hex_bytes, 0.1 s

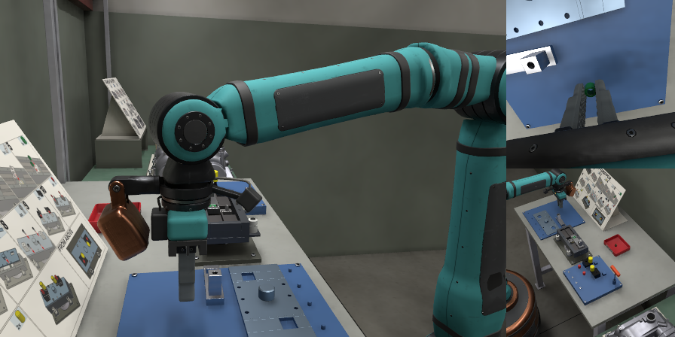R -83 292 502, 0 100 -1, 19 0 -98, 14. Camera 1241, 1 23 97, 100 -3 0

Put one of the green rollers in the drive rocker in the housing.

8536E57BA800800800FFF
